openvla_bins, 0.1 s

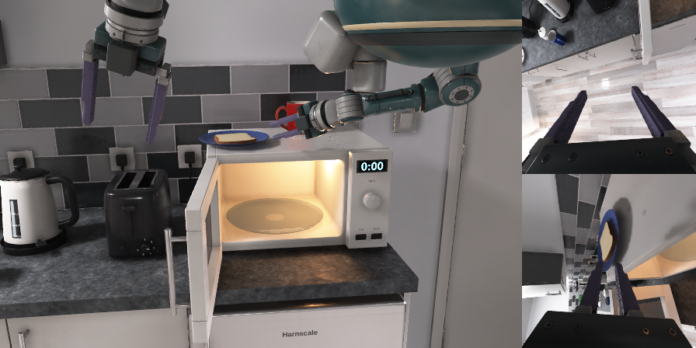R 40 -112 1184, -69 14 71, 31 95 11, 21. L -200 -71 660, -28 77 57, 96 28 8, 80. Camera 1479, -1 -96 -27

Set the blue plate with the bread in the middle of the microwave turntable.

122 130 132 122 137 129 67 128 128 128 128 128 128 255
